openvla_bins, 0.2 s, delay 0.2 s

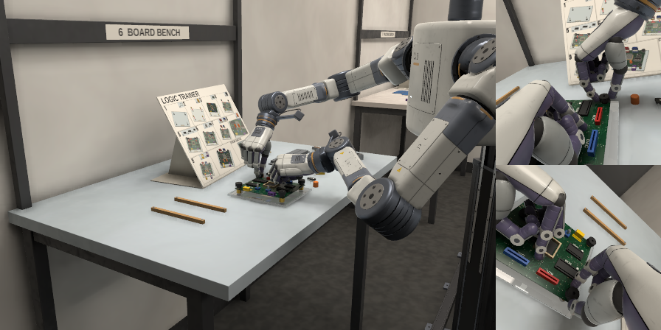R 35 22 1395, 0 96 26, -53 22 -82, 5, tips 11 33 124, 19 61 126, 6 45 70, -10 41 62, -22 41 56. L 89 47 1335, -32 64 70, 92 38 8, 0, tips 21 -44 81, 17 -51 125, 6 -44 74, -10 -40 66, -22 -39 59. Base. Camera 433, 0 -96 -27

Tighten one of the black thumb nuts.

128 128 128 128 128 128 21 126 117 131 126 139 131 128 128 128 128 128 128 128 128 128 128 128 128 128 128 128 0 128 128 128 128 128 128 128 128 128 128 128 128 128 128 128 128 128 128
